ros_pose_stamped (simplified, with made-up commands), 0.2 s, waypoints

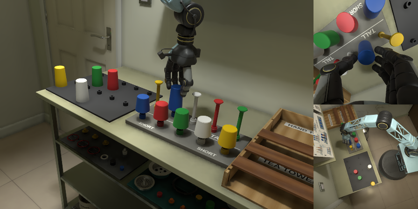R 755 -348 150, 3 5 -100, 44 90 6, 49, tips 0 -36 176, 30 32 178, 0 36 179, -30 32 177. Camera -3 -940 540, 65 61 -44, 70 -71 6
pose: {position: {x: 0.7547, y: -0.3478, z: 0.1495}, orientation: {x: 0.226, y: 0.974, z: 0.028, w: 0.011}}
gripper: {position: 0.0494}
thumb: {thumb_x: 0.0000, thumb_y: -0.0364, thumb_z: 0.1760}
index: {index_x: 0.0303, index_y: 0.0324, index_z: 0.1777}
middle: {middle_x: 0.0000, middle_y: 0.0362, middle_z: 0.1788}
ring: {ring_x: -0.0303, ring_y: 0.0316, ring_z: 0.1774}

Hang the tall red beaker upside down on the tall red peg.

pose: {position: {x: 0.7546, y: -0.3479, z: 0.1492}, orientation: {x: 0.226, y: 0.974, z: 0.028, w: 0.011}}
gripper: {position: 0.0586}
thumb: {thumb_x: 0.0000, thumb_y: -0.0406, thumb_z: 0.1751}
index: {index_x: 0.0303, index_y: 0.0393, index_z: 0.1776}
middle: {middle_x: 0.0000, middle_y: 0.0398, middle_z: 0.1780}
ring: {ring_x: -0.0303, ring_y: 0.0393, ring_z: 0.1774}
